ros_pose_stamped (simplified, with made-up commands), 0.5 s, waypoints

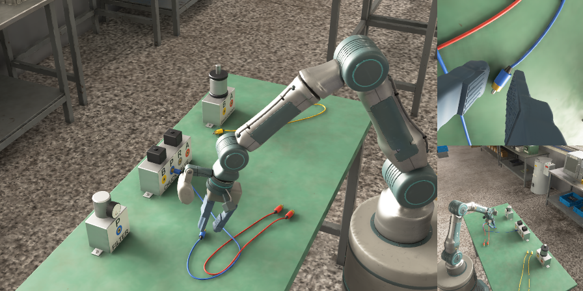R 450 380 51, 23 19 -95, 72 62 30, 24. Base. Camera -301 1374 1180, 47 -67 -57, -82 -57 -1
pose: {position: {x: 0.4498, y: 0.3795, z: 0.0512}, orientation: {x: 0.412, y: 0.898, z: 0.138, w: 0.065}}
gripper: {position: 0.0235}
base: {forward: 0.0000, left: 0.0000, turn_left: 0.000}

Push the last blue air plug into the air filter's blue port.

pose: {position: {x: 0.4506, y: 0.3793, z: 0.0487}, orientation: {x: 0.411, y: 0.898, z: 0.140, w: 0.064}}
base: {forward: -0.0001, left: 0.0000, turn_left: 0.000}
